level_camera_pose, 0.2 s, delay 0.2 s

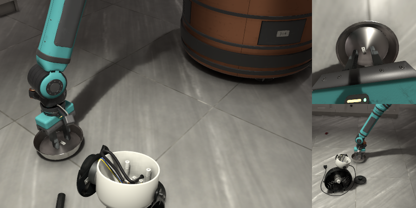R -296 728 765, 0 100 0, -55 0 -84, 37. Camera 754, 0 61 79, 100 0 0
R426682441500600500445500416037

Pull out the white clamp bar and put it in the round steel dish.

R426669441500600500445500416057
